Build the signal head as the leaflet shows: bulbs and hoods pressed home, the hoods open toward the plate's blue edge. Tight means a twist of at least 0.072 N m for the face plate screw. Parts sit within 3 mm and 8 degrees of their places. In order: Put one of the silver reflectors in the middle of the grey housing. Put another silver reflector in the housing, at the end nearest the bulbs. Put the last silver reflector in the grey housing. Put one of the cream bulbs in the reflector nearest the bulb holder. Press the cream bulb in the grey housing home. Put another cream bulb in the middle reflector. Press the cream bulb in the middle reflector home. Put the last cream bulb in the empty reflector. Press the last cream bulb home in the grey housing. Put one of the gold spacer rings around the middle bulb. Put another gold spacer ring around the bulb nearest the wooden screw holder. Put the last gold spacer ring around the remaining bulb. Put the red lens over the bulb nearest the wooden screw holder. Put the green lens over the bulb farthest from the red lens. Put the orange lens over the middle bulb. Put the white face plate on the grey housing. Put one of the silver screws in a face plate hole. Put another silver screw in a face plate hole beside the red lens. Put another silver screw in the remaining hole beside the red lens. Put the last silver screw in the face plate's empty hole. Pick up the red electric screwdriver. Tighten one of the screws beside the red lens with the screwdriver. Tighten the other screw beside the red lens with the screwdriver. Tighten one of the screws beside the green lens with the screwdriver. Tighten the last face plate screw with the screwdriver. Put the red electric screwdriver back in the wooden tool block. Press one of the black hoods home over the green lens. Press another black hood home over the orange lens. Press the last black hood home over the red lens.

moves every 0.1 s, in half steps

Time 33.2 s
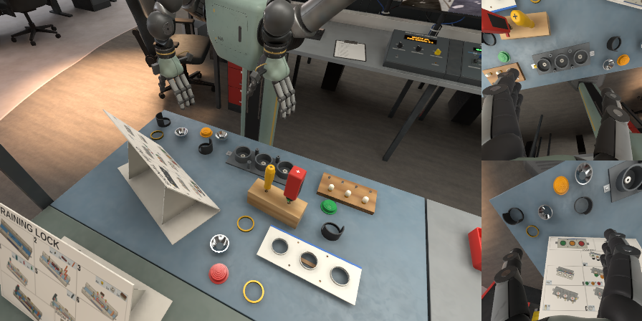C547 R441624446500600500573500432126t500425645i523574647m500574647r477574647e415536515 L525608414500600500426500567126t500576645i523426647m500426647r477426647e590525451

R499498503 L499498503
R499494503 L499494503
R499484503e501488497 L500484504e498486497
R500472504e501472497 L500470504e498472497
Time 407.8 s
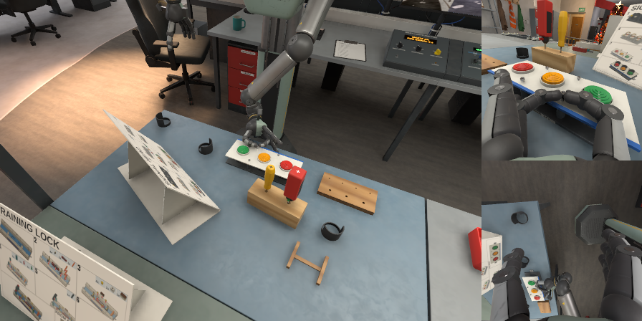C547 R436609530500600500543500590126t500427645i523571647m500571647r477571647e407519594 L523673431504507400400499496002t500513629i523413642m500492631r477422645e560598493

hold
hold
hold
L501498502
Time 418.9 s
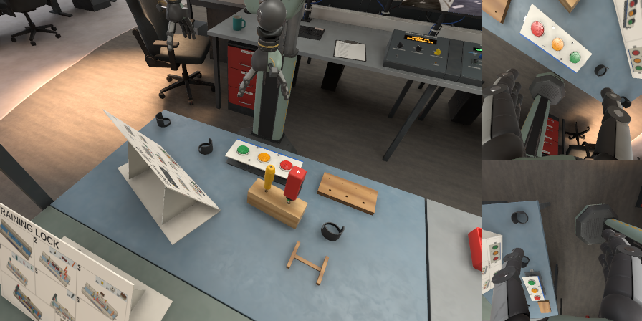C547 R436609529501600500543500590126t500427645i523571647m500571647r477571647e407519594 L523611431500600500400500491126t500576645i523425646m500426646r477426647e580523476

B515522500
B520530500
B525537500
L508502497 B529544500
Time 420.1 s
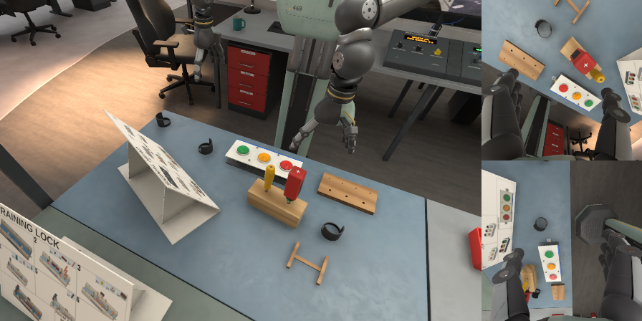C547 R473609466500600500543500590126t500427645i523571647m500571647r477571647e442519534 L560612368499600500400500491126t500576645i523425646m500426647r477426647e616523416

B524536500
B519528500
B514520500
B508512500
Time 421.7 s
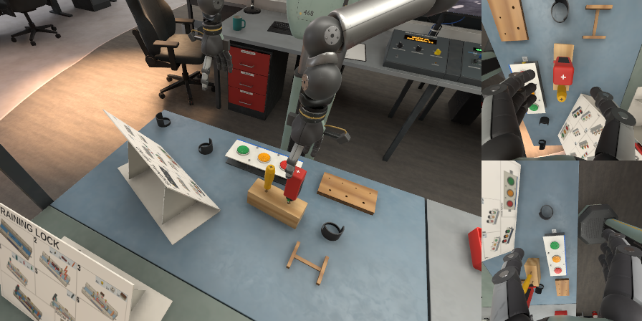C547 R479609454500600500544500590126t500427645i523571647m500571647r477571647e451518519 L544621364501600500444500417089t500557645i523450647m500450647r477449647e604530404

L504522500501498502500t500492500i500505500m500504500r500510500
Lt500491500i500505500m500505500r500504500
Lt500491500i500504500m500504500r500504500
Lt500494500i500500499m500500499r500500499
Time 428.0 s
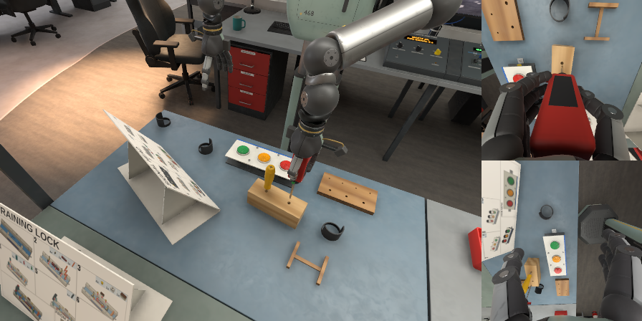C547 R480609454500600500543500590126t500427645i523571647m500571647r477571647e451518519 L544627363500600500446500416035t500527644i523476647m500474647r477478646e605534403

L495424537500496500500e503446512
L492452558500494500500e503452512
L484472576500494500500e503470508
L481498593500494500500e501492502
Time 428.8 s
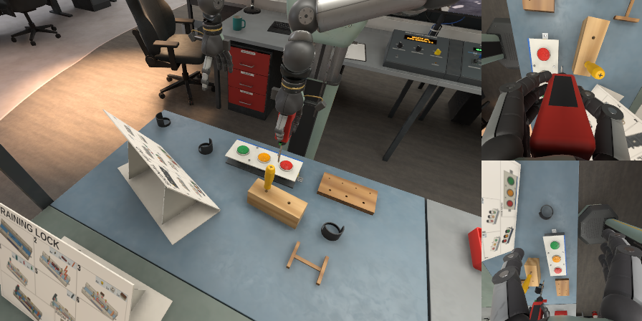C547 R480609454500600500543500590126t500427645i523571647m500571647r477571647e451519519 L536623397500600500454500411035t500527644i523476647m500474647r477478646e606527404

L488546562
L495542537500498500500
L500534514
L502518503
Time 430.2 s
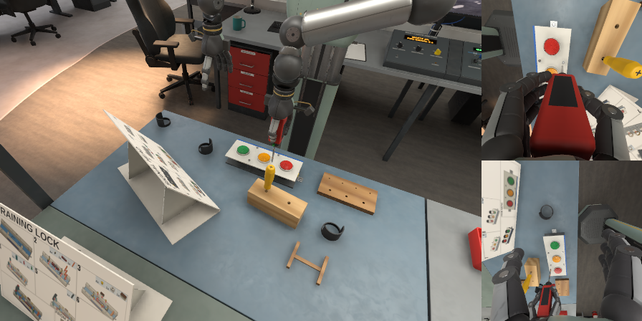C547 R480609454500600500543500590126t500427645i523571647m500571647r477571647e451518519 L534634405500600500456500410035t500527644i523476647m500474647r477478646e602535404

L506514491
L503510498501500502500
L504510502
L504512502
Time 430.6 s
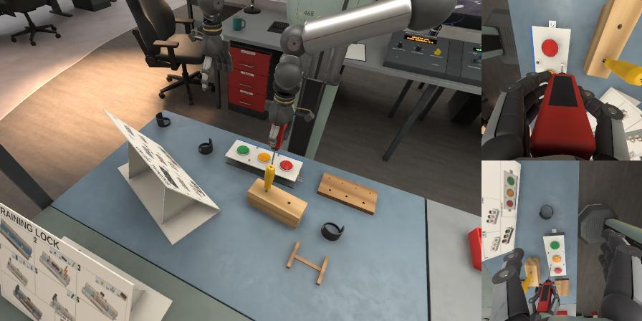C547 R480609454500600500543500590126t500427645i523571647m500571647r477571647e451518519 L534638403500600502456501410035t500527644i523476647m500474647r477478646e603537403

L502512503
L501512502
L503512501
L503512501
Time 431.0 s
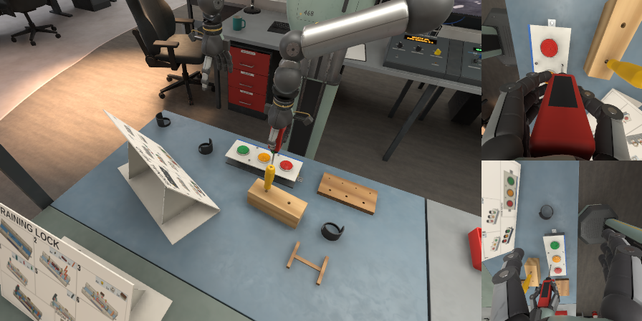C547 R480609454500600500543500590126t500427645i523571647m500571647r477571647e451518519 L534641404499600501456501410035t500527644i523476646m500474647r477478646e602539403

L506514501
L506518501
hold
L506518501
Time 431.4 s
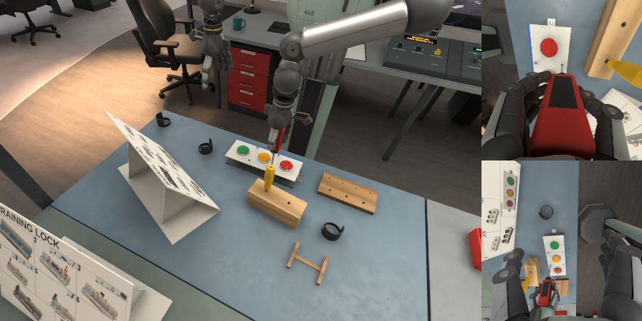C547 R480609454500600500544500590126t500427645i523571647m500571647r477571647e451518519 L534641404499600501456501410035t500527644i523476646m500474646r477478646e602539403

hold
hold
hold
hold
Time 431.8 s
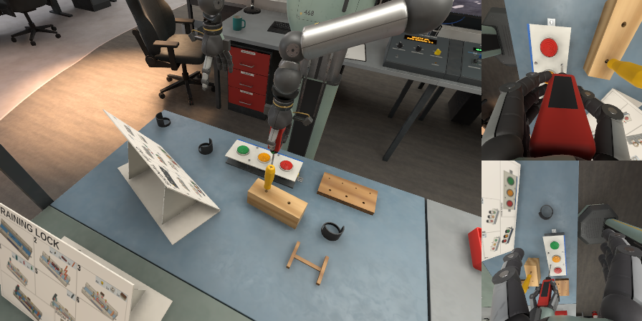C547 R480609454500600500544500590126t500427645i523571647m500571647r477571647e451519519 L534641404499600501456501410035t500527644i523476646m500474646r477478646e602540403

L506518501
hold
hold
hold
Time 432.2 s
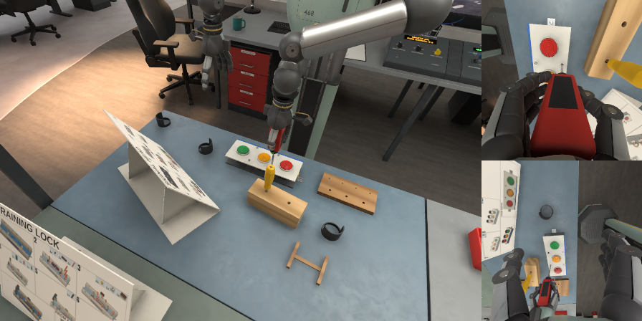C547 R480609454500600500543500590126t500427645i523571647m500571647r477571647e451519519 L534642404499600501456501410035t500527644i523476646m500474646r477478646e602540403

hold
hold
L508518502
hold
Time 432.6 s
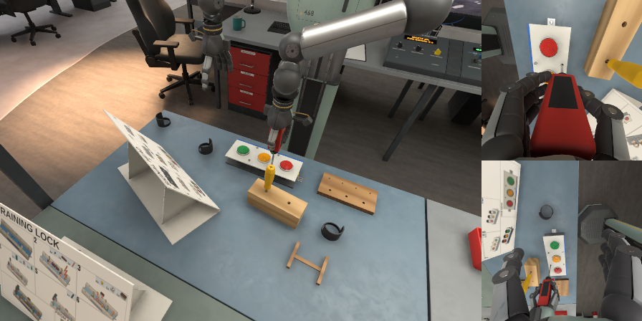C547 R480609454500600500543500590126t500427645i523571647m500571647r477571647e451519519 L534642404499600501456501410035t500527644i523476646m500474646r477478646e602540403

hold
L506518501
hold
hold
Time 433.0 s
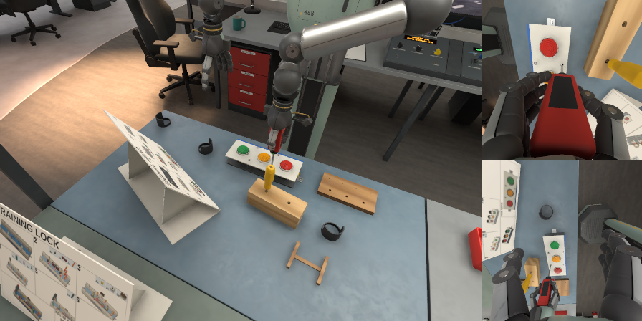C547 R480609454500600500543500590126t500427645i523571647m500571647r477571647e451519519 L534642404499600501456501410035t500527644i523476646m500474646r477478646e602540403

hold
hold
hold
hold
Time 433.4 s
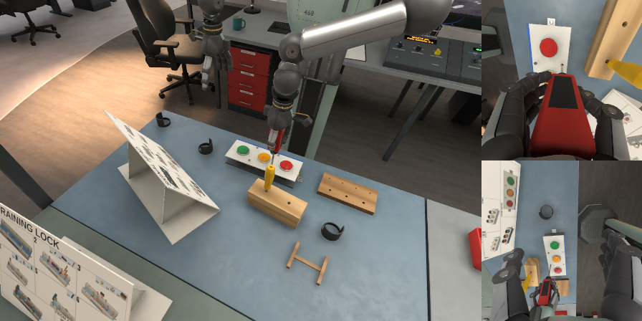C547 R480609454500600500544500590126t500427645i523571647m500571647r477571647e451519519 L534642404499600501456501410035t500527644i523476646m500474646r477478646e602540403

hold
hold
hold
L507516500
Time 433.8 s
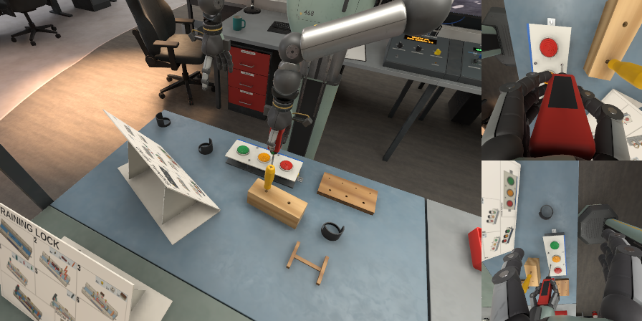C547 R480609454500600500543500590126t500427645i523571647m500571647r477571647e451518519 L534642404499600501456501410035t500527644i523476646m500474646r477478646e602540403

L507518500
hold
hold
hold
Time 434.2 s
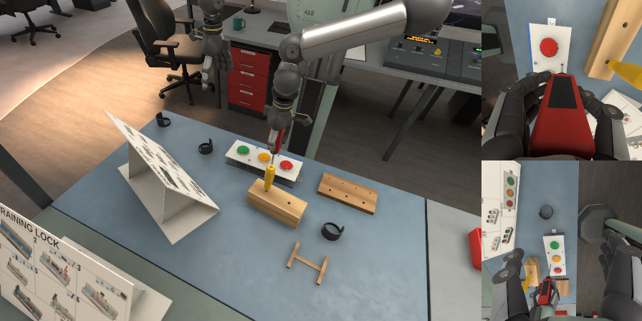C547 R480609454500600500544500590126t500427645i523571647m500571647r477571647e451518519 L534642404499600501457501410035t500527644i523475646m500474646r477478646e602540403

hold
hold
L507514503
L507496503
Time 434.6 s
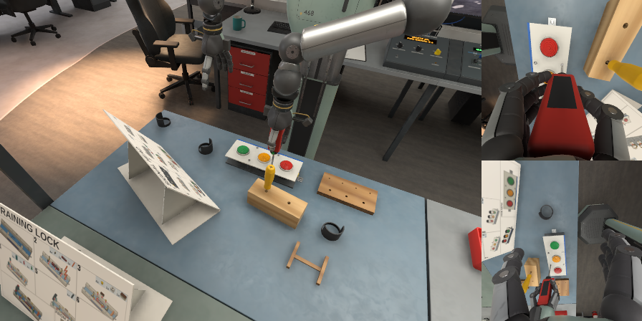C547 R480609454500600500544500590126t500427645i523571647m500571647r477571647e451519519 L534642404499600501458501409035t500527644i523475646m500474646r477478646e602540403

L507476503e499482503
L511458510e508468502
L516440525
L526428552
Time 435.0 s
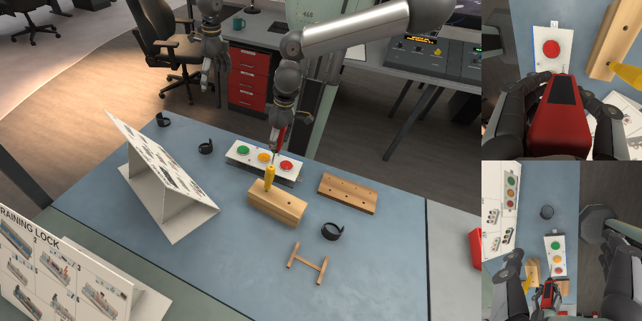C547 R479609453501600501543499590126t500427645i523571647m500571647r477571647e451519519 L535638405500600502457502410035t500527644i523476647m500474647r477478647e604536403

L540444574
L538480571
L528496551
L518514531
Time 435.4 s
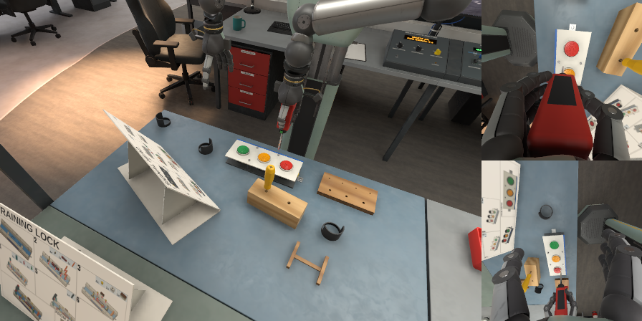C547 R480609455500600500543500590126t500427645i523571647m500571647r477571647e451519519 L542631420499600501456501410035t500527644i523476647m500474647r477478647e609532402

L509524514
L504516507
hold
hold
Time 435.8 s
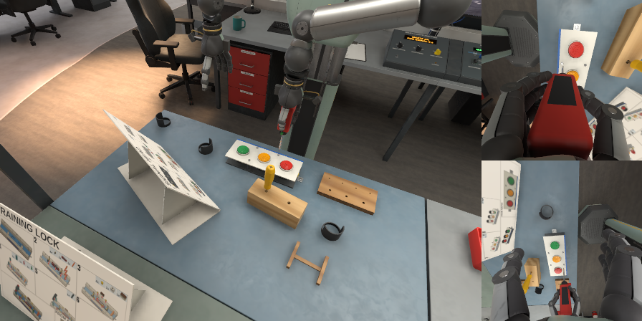C547 R479609454500600500543500590126t500427645i523571647m500571647r477571647e451519519 L543635421500600502456501410035t500527644i523476647m500474647r477478647e609535402

L504498502
hold
hold
hold
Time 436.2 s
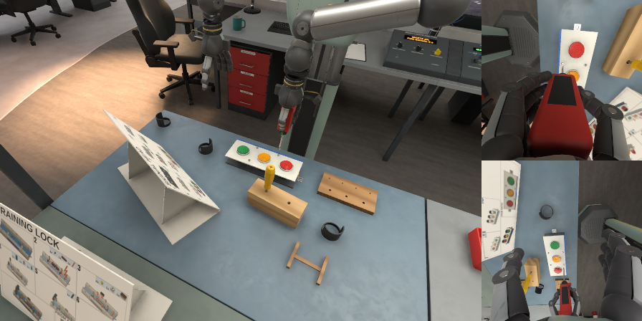C547 R480609454500600500544500590126t500427645i523571647m500571647r477571647e451519519 L543635422500600502456501410035t500527644i523476647m500474647r477478647e609535402

hold
hold
L502504503500500496500
L499514503500500493500
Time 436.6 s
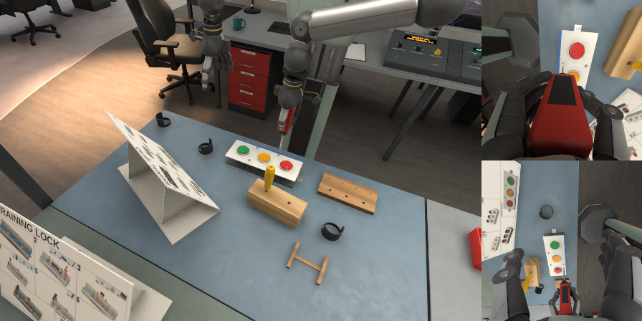C547 R480609454500600500543500590126t500427645i523571647m500571647r477571647e451519519 L543636422502600502456502410035t500527644i523476647m500474647r477478647e607535402

L499518503
L503516501
L506514501
L506512501
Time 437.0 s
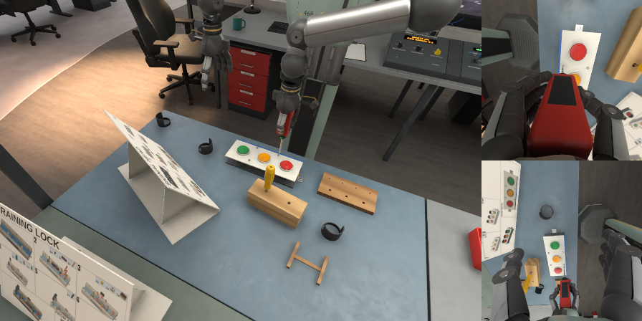C547 R480609454500600500544500590126t500427645i523571647m500571647r477571647e451519519 L543640422503600502456503410035t500527644i523476647m500474647r477478647e605538402

L504512502
L501514502
L503516501
L504520500e494508502
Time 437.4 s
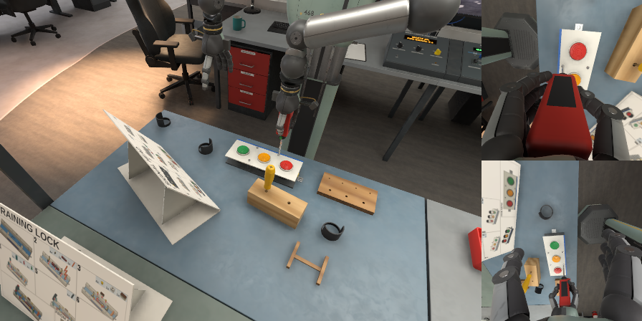C547 R480609455500600500544500590126t500427645i523571647m500571647r477571647e451519519 L542641422502600501456502410035t500527644i523476646m500474647r477478647e605538402

L506520501
hold
L507520500
hold
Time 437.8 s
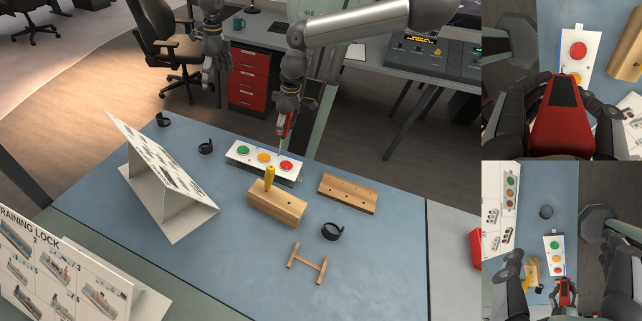C547 R480609454500600500544500590126t500427645i523571647m500571647r477571647e451519519 L542641422502600502456503410035t500527644i523476646m500474646r477478646e605538402

L506520501
hold
hold
L508520502
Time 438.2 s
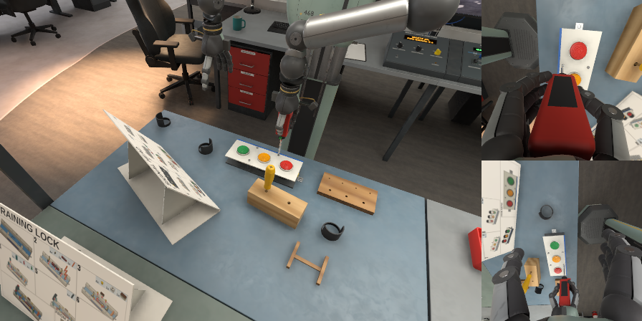C547 R480609454500600500543500590126t500427645i523571647m500571647r477571647e451519519 L542641422502600502456503410035t500527644i523476646m500474646r477478646e604538402

hold
hold
hold
hold
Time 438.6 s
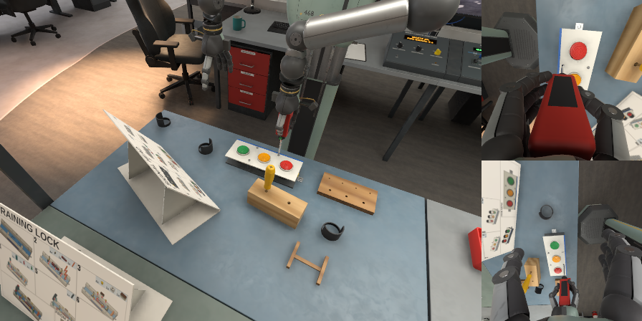C547 R480609454500600500543500590126t500427645i523571647m500571647r477571647e451519519 L542641422502600502456503410035t500527644i523476646m500474646r477478646e604538402

L507520500
hold
hold
hold
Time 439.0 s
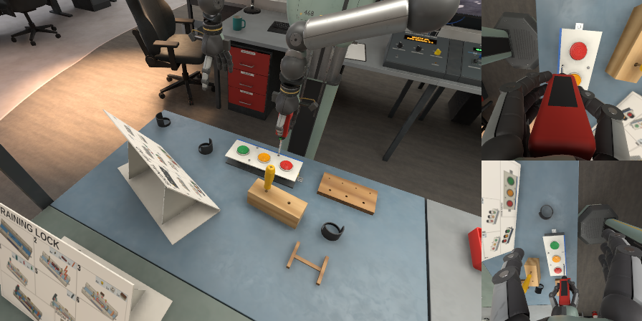C547 R480609454500600500543500590126t500427645i523571647m500571647r477571647e451519519 L542641422502600502456503410035t500527644i523476646m500474646r477478646e604538402

hold
hold
hold
hold
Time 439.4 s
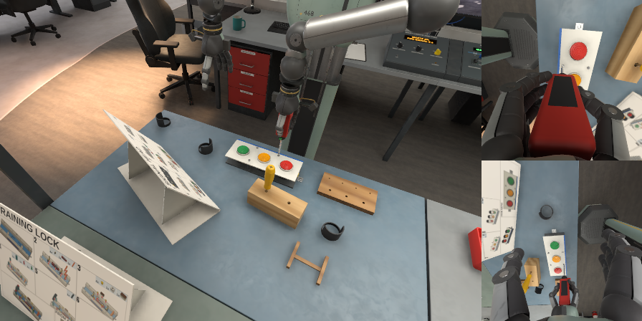C547 R480609454500600500543500590126t500427645i523571647m500571647r477571647e451519519 L542641422502600502456503410035t500527644i523476646m500474646r477478646e604538402

L507518500
L506518501
hold
hold
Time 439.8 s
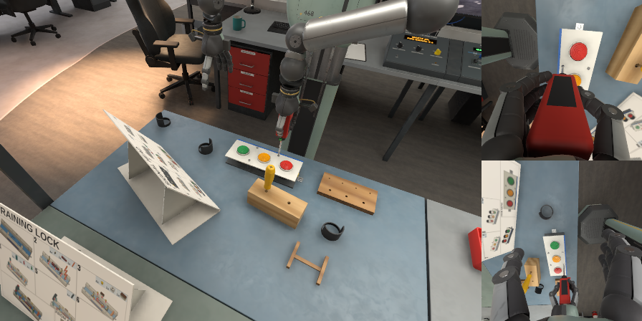C547 R480609454500600500543500590126t500427645i523571647m500571647r477571647e451519519 L542642422503600502456503410035t500527644i523476646m500474646r477478646e604539402

hold
hold
L506496501
L506478501
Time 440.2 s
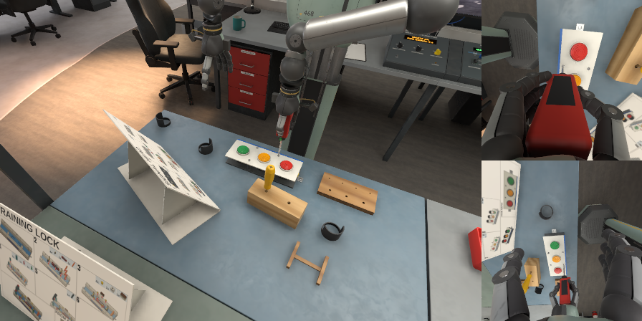C547 R479609454500600500544500590126t500427645i523571647m500571647r477571647e451519519 L543642422503600502457503410035t500527644i523476647m500474647r477478646e604539402

L502460503
L493442507e493452511
L471432518e473434524
L451430531
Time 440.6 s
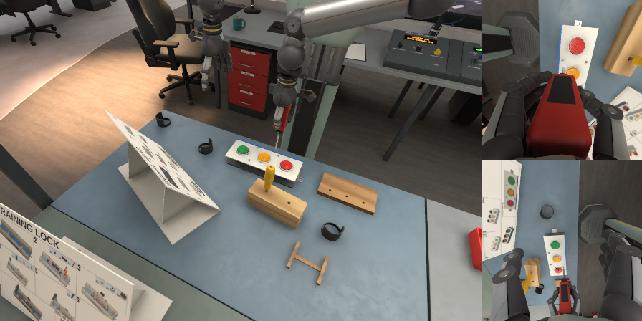C547 R480609453500600500543499590126t500427645i523571647m500571647r477571647e451518519 L539634423502600502457503410035t500527645i523476647m500474647r477478647e602531405

L440470540
L429484533
L440498524
L458506520
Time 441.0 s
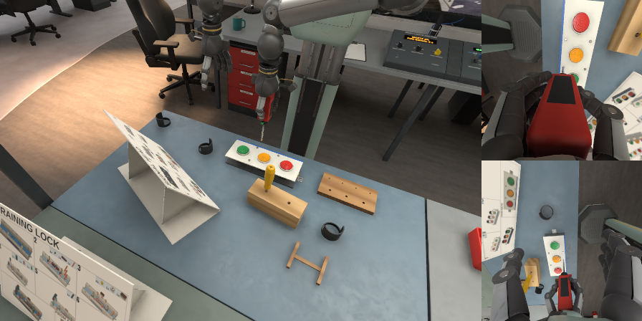C547 R479609454501600500544500590126t500427645i523571647m500571647r477571647e451519519 L524631431503600502456503410035t500527645i523476647m500474647r477478647e590530412

L481514515
L496520509
L504514502
hold
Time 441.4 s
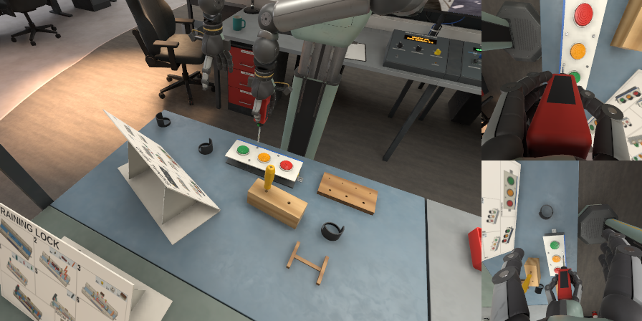C547 R480609454500600500543500590126t500427645i523571647m500571647r477571647e451518519 L522634432503600502456503410035t500527645i523476647m500474647r477478647e586533414

hold
hold
hold
hold
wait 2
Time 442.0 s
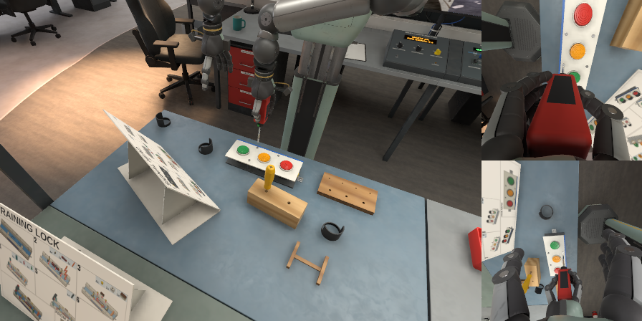C547 R480609454500600500543500590126t500427645i523571647m500571647r477571647e451519519 L522634432503600502456503410035t500527645i523476647m500474647r477478647e586533414

hold
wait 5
L504508500
L505518497502500499500
L505518497
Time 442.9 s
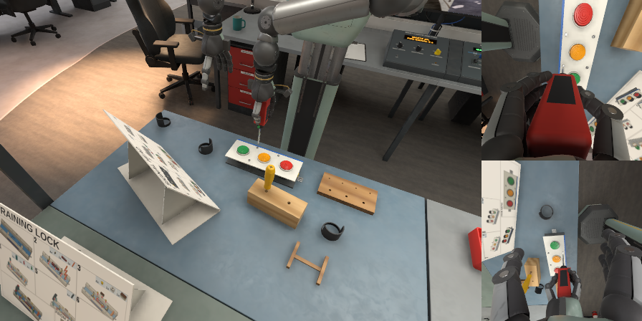C547 R480609454500600500543500590126t500427645i523571647m500571647r477571647e451519519 L522637431503600502456503410035t500527645i523476647m500474647r477478647e586534413

L503514501
L502514503
L504512502
L503512501
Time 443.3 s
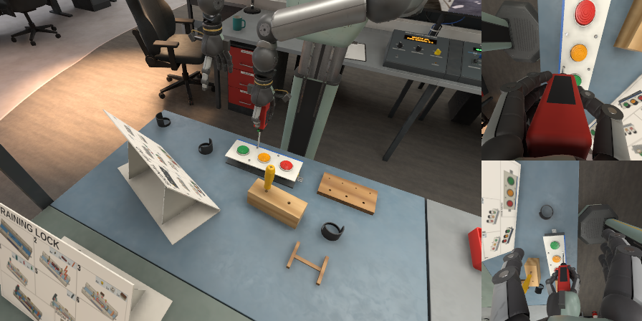C547 R480609454500600500543500590126t500427645i523571647m500571647r477571647e451518519 L522640431503600502456504410035t500527644i523476647m500474647r477478647e585537413

L503514501t500463481i500521493
L506518501
L506520501
L507522500
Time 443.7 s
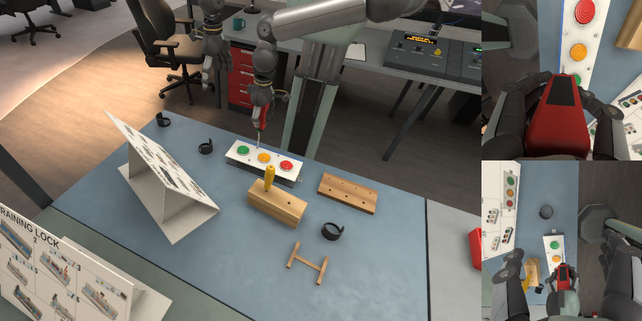C547 R480609454500600500544500590126t500427645i523571647m500571647r477571647e451518519 L522640431503600502456503410035t500527644i523476646m500474646r477478647e585537414

L507522500
hold
hold
hold
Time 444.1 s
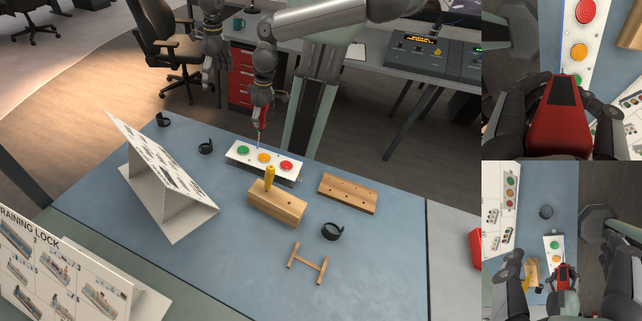C547 R480609454500600500544500590126t500427645i523571647m500571647r477571647e451519519 L522641431503600503456504410035t500527644i523476646m500474646r477478646e585537413

hold
hold
L508520502
hold
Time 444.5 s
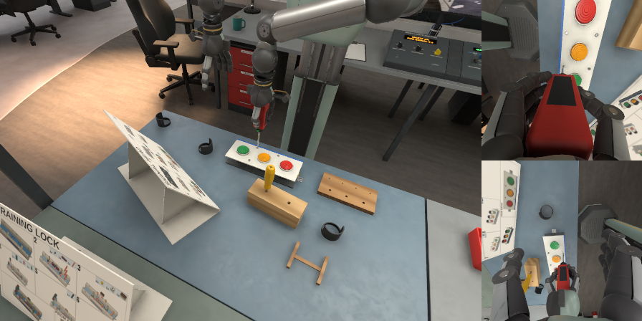C547 R480609454500600500543500590126t500427645i523571647m500571647r477571647e451519519 L522641432503600503456504410035t500527644i523476646m500474646r477478646e585538413

L506520498
hold
L508520502
hold
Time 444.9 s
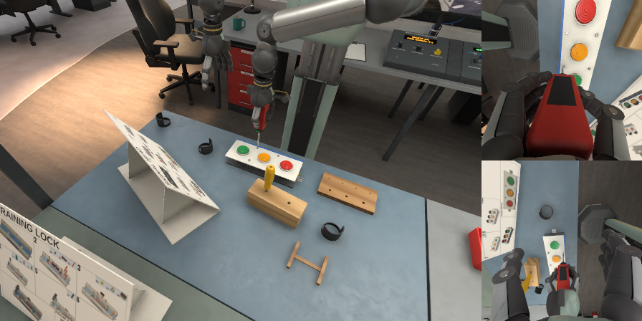C547 R480609454500600500543500590126t500427645i523571647m500571647r477571647e451519519 L522641432503600503456504410035t500527644i523476646m500474646r477478646e585538413

L506520498
hold
hold
hold
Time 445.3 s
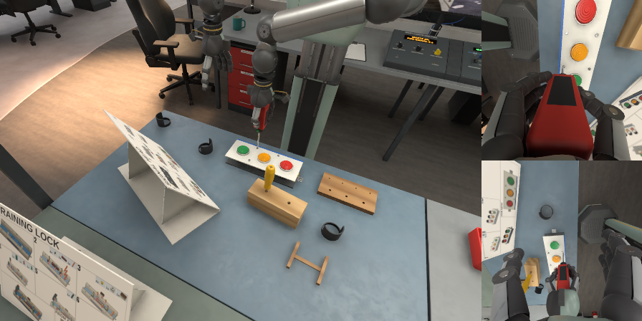C547 R480609454500600500543500590126t500427645i523571647m500571647r477571647e451519519 L522641431503600503456504410035t500527644i523476646m500474646r477478646e585538413

hold
L506520501
hold
hold
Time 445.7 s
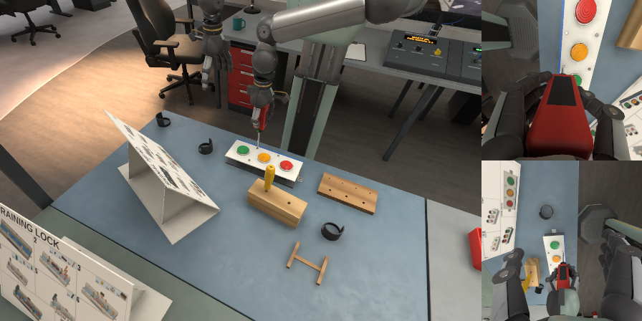C547 R480609454500600500543500590126t500427645i523571647m500571647r477571647e451519519 L522641431503600503456504410035t500527644i523476646m500474646r477478646e585538413

hold
hold
hold
hold
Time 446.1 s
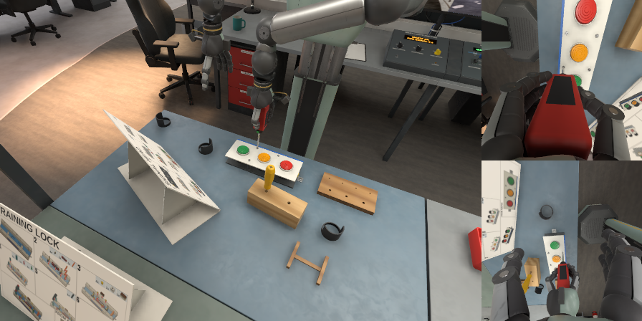C547 R480609454500600500543500590126t500427645i523571647m500571647r477571647e451519519 L522642431503600502457504410035t500527644i523476646m500474646r477478646e585538413

L506514501
L506516501
hold
hold
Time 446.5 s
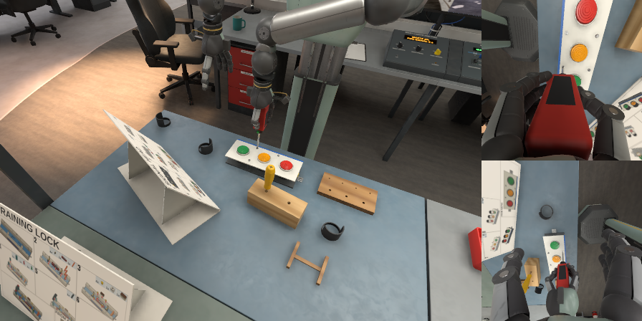C547 R480609454500600500543500590126t500427645i523571647m500571647r477571647e451519519 L522642431503600503458504409035t500527644i523476646m500474646r477479646e585538413

hold
hold
hold
L508494502
L507474500e500476504
